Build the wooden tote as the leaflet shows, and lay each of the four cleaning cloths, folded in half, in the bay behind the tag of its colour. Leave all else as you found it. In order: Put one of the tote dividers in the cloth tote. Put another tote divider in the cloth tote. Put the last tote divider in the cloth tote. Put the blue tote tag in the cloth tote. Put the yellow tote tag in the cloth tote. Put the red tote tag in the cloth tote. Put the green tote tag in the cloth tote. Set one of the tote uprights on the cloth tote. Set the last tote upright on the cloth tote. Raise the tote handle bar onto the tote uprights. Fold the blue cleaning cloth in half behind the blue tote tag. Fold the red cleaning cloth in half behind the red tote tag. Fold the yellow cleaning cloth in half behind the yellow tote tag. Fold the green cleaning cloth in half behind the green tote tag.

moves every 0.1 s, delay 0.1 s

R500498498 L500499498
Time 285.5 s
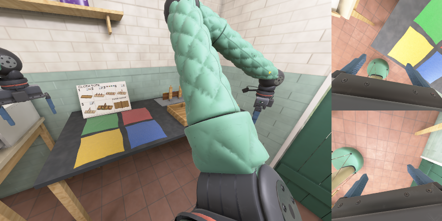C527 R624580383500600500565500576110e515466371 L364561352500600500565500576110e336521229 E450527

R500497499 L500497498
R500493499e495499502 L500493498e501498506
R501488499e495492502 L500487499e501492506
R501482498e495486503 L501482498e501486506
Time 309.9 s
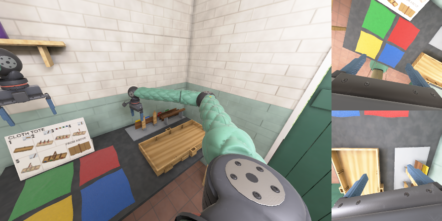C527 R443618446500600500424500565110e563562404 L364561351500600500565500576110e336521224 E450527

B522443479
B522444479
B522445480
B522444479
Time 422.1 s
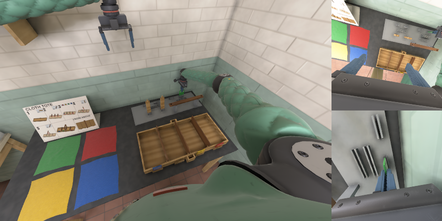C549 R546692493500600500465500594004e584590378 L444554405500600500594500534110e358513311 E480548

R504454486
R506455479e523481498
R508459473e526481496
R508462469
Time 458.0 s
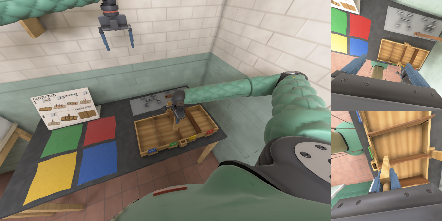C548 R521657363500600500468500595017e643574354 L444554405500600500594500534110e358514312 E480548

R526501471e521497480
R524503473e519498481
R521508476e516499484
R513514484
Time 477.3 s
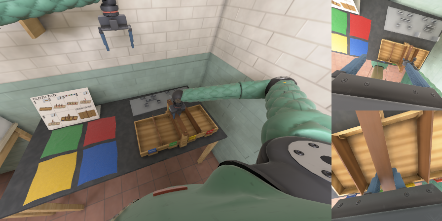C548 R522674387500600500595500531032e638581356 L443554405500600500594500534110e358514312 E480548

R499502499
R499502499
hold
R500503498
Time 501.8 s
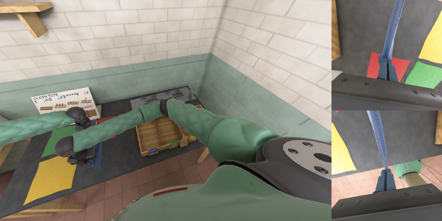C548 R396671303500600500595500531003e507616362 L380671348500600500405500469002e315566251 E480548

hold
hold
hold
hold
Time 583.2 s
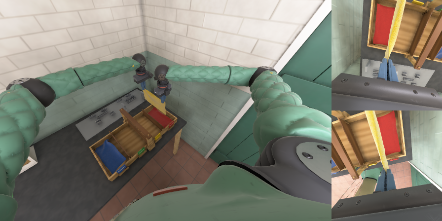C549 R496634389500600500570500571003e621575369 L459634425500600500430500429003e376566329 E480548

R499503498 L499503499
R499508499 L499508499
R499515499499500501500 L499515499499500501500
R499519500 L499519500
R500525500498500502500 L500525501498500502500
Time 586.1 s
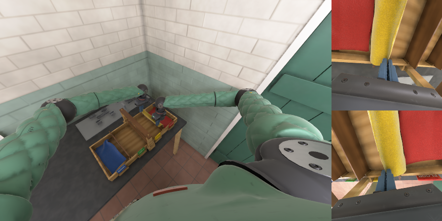C549 R483688378482597482567526569003e613604363 L446688414482597481433474430003e384591328 E480548

R493509491 L491509491499500502500
R493509491499500501500 L493509491
R492510491499500501500 L493509491499500501500
R492510491e488507502 L492509491
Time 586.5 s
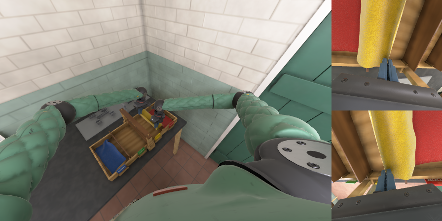C549 R480692374480596480567528569003e611608362 L442692411480596480434472431003e382592327 E480548

R492510491 L492510491
R492509491 L492510491
R493510491 L493510491
R493510491 L492509491
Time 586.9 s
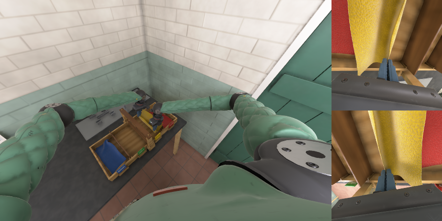C549 R477697371479596479567529569003e609610362 L440697408480596479434471431003e381595325 E480548

R493509492 L493509491
R492509491 L493509492
R493510491 L493510492
R493510491 L492509491
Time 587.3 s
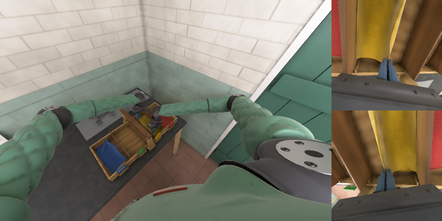C548 R474701369479596479567529569003e606613362 L437702405480596479434471431003e378597323 E480548

R492509492 L492509491
R491509491 L491509490
R492508490 L491508490
R493507490 L492507491
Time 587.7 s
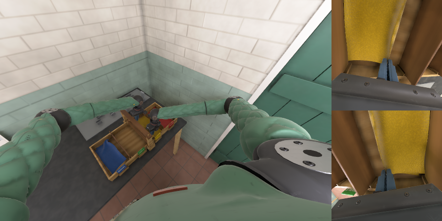C548 R471706365479596479567529569003e603617362 L434706402480596479434471431003e376599321 E480548

R493506491 L493506492
R494505493 L494504493
R495503495 L495502495
R497501496 L497501496
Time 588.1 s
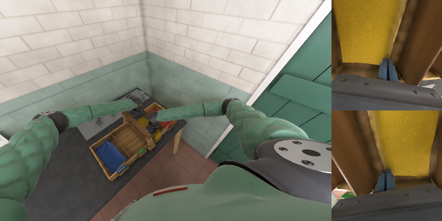C548 R469709363479596479567529569003e600619361 L431709399480596479434471431003e374600319 E480548

hold
hold
L500498499
hold
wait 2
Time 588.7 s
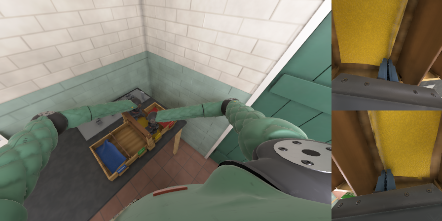C548 R468709362479596479567529569003e600620361 L431710399480596479434471431003e373600318 E480548

L500499499
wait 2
L499498499
hold
R500499499500500500517 L500498499500500500517
L500498499
R501498499
hold
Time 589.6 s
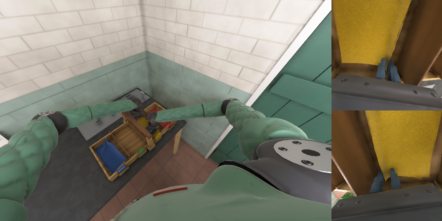C548 R468710362479595479566530569020e600620361 L431709399480596479434471431018e374600319 E480548

R500496499 L500496499
R500494499 L500493499
R500490500 L500490500
R501487501 L501487500
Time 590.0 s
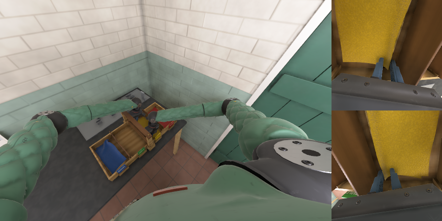C548 R469708362479596479567530569020e600619361 L431708399480596479434471431020e373600319 E480548

R502483501500500499500e498491506 L502483501
R503481502 L503480502
R504478504501500499503 L504478503500500500503
R506476505 L506475504501500499500
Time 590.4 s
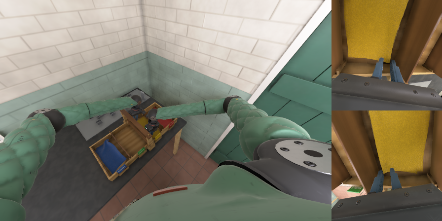C548 R470702363480596479567529569020e602616363 L432702400480596479434471431020e372597319 E480548

R507473506501500499500 L507473506
R507471507501500499500 L507470507501500499500
R507467508502500498503 L508467508502500498503
R508465508503500497500e501481509 L507464507503500497500e501485506
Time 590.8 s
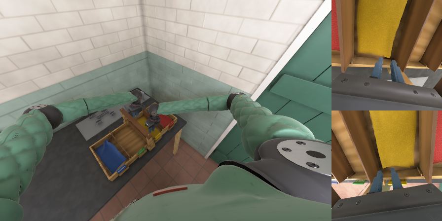C548 R472691366481596481567527569026e605611364 L435691403481596481433473431026e371592321 E480548

R507462506504500496505 L507462506504500496505
R504462505505500495500 L505462505505500495500
R503461504506500494504 L503461505506500494504
R503462504506499494500 L503462503506500494500
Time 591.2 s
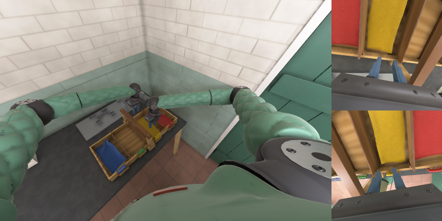C549 R475676369486598487569519570035e607603367 L437676406487598487432481429035e367584320 E480548

R503465504505500494500 L503464503505500495500
R503468503504500495500e492482510 L503468503504500495500
R503473502504500496504 L504473503504500496504
R503477502504500497500 L502478502504500497500
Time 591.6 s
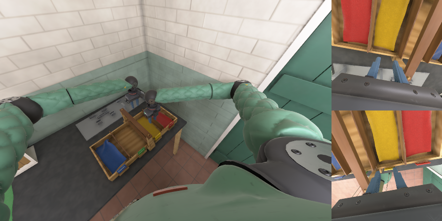C548 R477663372494600494569509571039e606595371 L439663408494600494431491428039e362579318 E480548

R502483501503500497500 L502482501503500498500
R501487500 L501486500502500498500
R499491499501500498500 L501491499
L499496499
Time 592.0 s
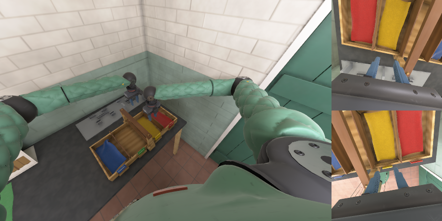C548 R478656372497600497570504572039e605591372 L440656409497600498430496428039e359576317 E480548

hold
hold
hold
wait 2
L499499497
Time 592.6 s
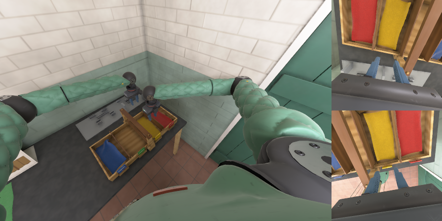C549 R478656372498600498570503572039e604591373 L440656409497600498430496428039e359576316 E480548

hold
hold
hold
R495498498500501500503 L496498499500501499503
R489497498500502500500 L492497500500502499500
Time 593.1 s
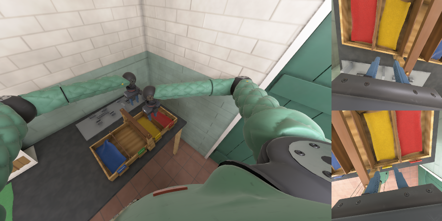C548 R478656372498600498570503572039e604591373 L440656409497600498430496428039e359576316 E480548

R481496497500503500500 L485496502500503499500
R476495497501504500500 L482495503501504500500
R469494497501505499500 L477494503501506500500
R463493496501506499505e459504511 L474494503501507499505
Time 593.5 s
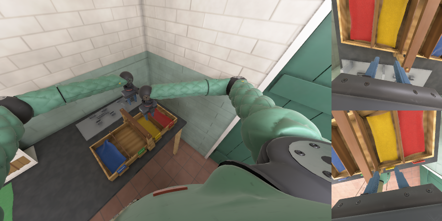C549 R471655372498600498573503569042e598592375 L435655410498600498428497431042e356575314 E480548

R457493496501508499500e453504511 L469493505501508499500
R452493496501509499503e448505510 L465492506501509499503
R448493495501510499500e443506508 L462492506501510499500
R444494494501510499500 L458494504501510499500
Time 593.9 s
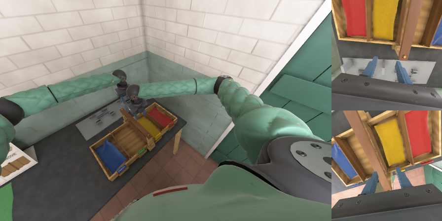C548 R455653371499600499580501561050e581593379 L424653413499600499420499440050e352573311 E480548

R443496493501510500500 L458496502501510499500
R442499491501509500500 L457498501501509500500
R443502490501509500500e439508496 L458502500500509500500
R443504489500509501500e439506494 L459503498500509500500
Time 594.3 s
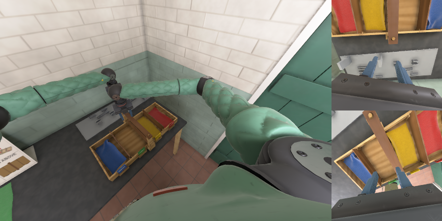C549 R432652369500600500587500549050e558596381 L407652414500600500413500451050e346572304 E480548

R446505490500509501500 L461505496500509500500
R447508488500509501500 L461507495500509500500
R451510487501509500500 L465510493500508500500e496505494
R454513486501508501500 L466513491500507501500
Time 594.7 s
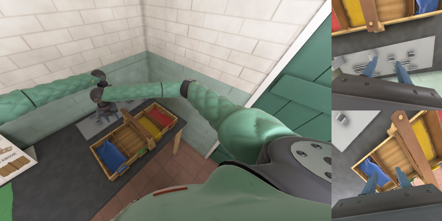C548 R409654365500600499593500537050e535598378 L390654414501600500407501463050e341572299 E480548

R460514486501507501500 L471514489501507501500
R465515485500506501500 L475515488500506501500
R470514486500505501500e464507484 L479514489500505500500
R474513488500504501500 L483512491500505500500
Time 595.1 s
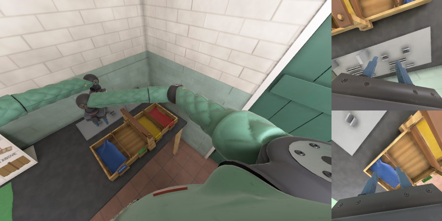C548 R392660360501600500596500527050e518603372 L377661410500600500404500473050e337573293 E480548

R480510491501504500500 L486509492500504500500
R484508492500503500500 L489507493500503500500
R488505494500502501500 L493505495
R493503496 L495503496500501501500
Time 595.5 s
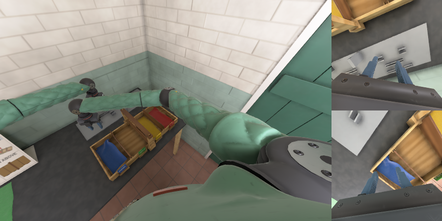C548 R382666356501600500598499522050e508605367 L370666407501600500402501478050e335575289 E480548

R497500497
hold
hold
hold
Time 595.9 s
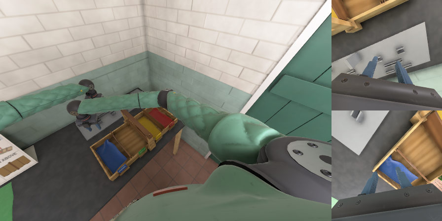C548 R380667355500600500598500521050e506606366 L369667407500600500402500479050e335576289 E480548

hold
hold
L502498500
R503498500 L503498500
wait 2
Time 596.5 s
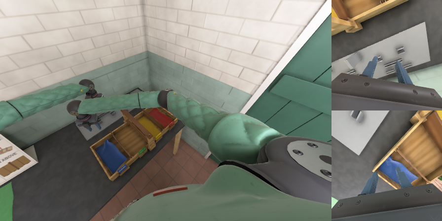C548 R380667356500600500598500521050e506606366 L369667407500600500402500479050e335576289 E480548

hold
hold
B500501501
B499505507
B498512516
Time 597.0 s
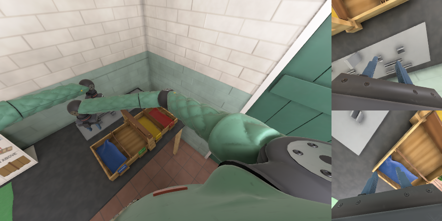C548 R380667356500600500598500521050e505605366 L369667407500600500402500479050e334576288 E480548

L499498498 B497520525
R498499497 B495527535
B494533543
B492539551
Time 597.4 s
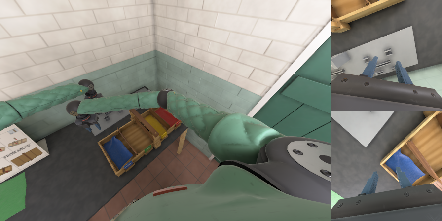C549 R379667355500600500598501521050e504605365 L368667406500600500402499479050e333576287 E480548

B492543556
B491546559
B490549564
B490548563
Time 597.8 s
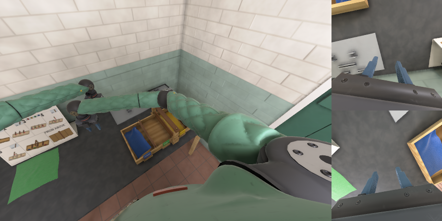C549 R379667355500600500598500521050e506605365 L368667406500600500402500479050e334575287 E480548

B490548564
B491546560
B491544557
B492539551
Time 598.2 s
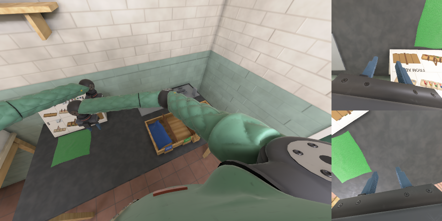C548 R380667355500600500598500521050e508605366 L370667407500600500402500479050e335576289 E480548

B493534545
B495527537
B496520527
B498513516
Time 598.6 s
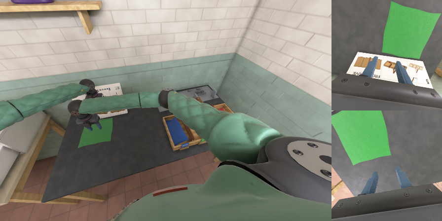C548 R381667356500600500598500521050e509606367 L370667407500600500402500479050e337576290 E480548

hold
hold
hold
hold
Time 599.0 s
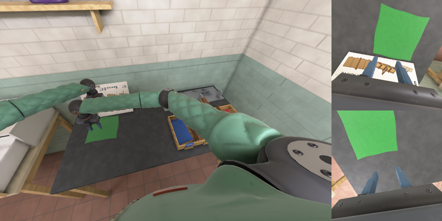C548 R381667356500600500598500521050e508606367 L370667407500600500402500479050e336576290 E480548

hold
R499498497 L499498497 B500500500
R501498499
hold
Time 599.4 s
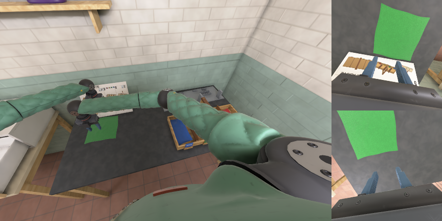C548 R380667355500600500598500521050e506606366 L369667407500600500402500479050e334576289 E480548

hold
hold
hold
R499503499 L499502500
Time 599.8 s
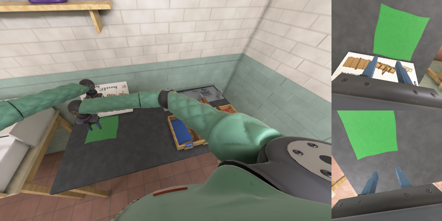C548 R380667356500600500598500521050e507606366 L370667407500600500402500479050e335576289 E480548

R497508500 L497507501
R494514502 L495514502
R493518504 L493518504501500500500
R491525505 L491524505
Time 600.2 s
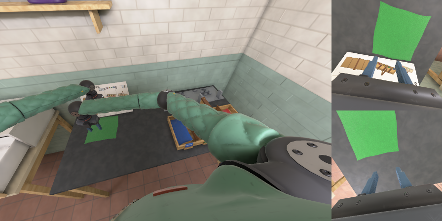C548 R379670357500600500598500521050e505607365 L368670408500600500402500479050e336577290 E480548

R489529506500501500500 L490528506501501501500
R487532507e476509482 L488532507501501501500
R486533508 L486533508
R486534507 L487534508502500500500
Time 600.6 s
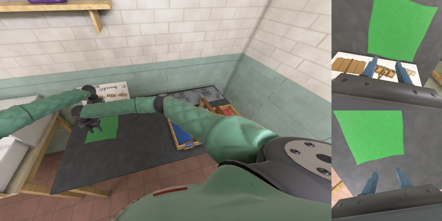C548 R374682359501600499598500520050e500611360 L363682411500600501402500480050e339583292 E480548

R487535507 L487534507
R488531506 L488530506502500501500
R489528506501501501500 L490528506
R493525504 L493525504
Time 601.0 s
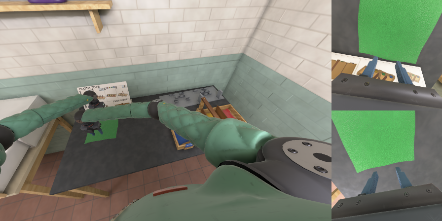C548 R368697363501600499598500520050e492615353 L358697414500600502402500480050e345591295 E480548

R496521502e478504481 L497522503
R499518501 L498517501
R500515500 L500514500
R501514499 L501513500501501500500
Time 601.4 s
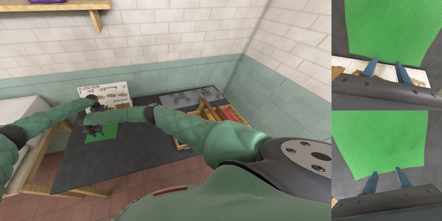C548 R365707364500600500598500519050e487618348 L355707416500600503402500480050e349597298 E480548

R501512499 L501512500
R501510499 L501510499
R502507499 L501507499
hold
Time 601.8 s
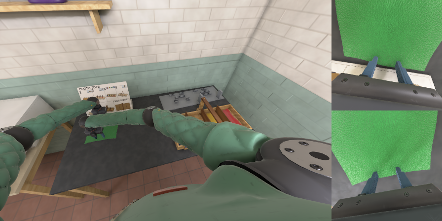C548 R365713364500600500598500519050e486620345 L355713416500600503402501481050e352600299 E480548

hold
hold
hold
R501499499 L502498499
R501500499 L502499499
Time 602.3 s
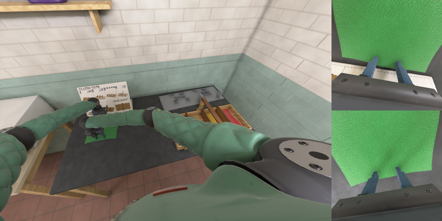C548 R365714364500600500598500519050e486621344 L355714416500600504402500481050e352601299 E480548

R501500499 L501500499
R502500499 L501501499
R502501499 L501501500
R502501499 L502501500
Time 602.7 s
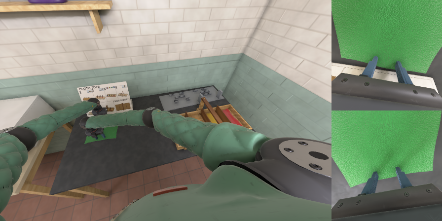C548 R365715364500600500598500519050e485621344 L355715416500600503402500481050e353602299 E480548

R501501499500500500495 L501500499500500501495
L501501499
R501501499
hold
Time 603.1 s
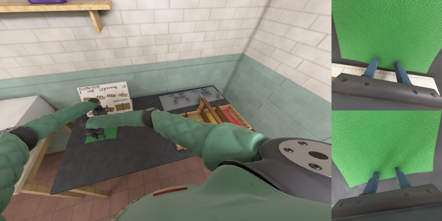C548 R365715365500600500598500519045e484621344 L355715417499600503402500481045e353602300 E480548

R501501500500500500495 L500500499500500500495
hold
R502501499500500500494 L500501499500499500494
hold
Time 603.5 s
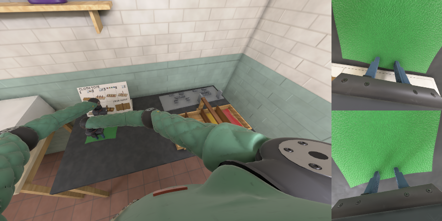C548 R364715365500600500598500519035e484621343 L354715417499600503402500481035e353602301 E480548

R502500500500500500494 L501501499500500500495
L501500499
R502501499500500500495 L502500498501500500494
hold
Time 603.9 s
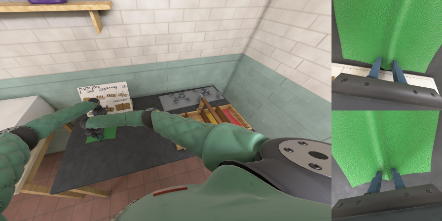C548 R364715365500600500598500520025e484621343 L354715417499600503402500481025e354602301 E480548

R502500499500500500494 L502500498500500500495
hold
R502501500500500501495 L502500499500500500494
hold
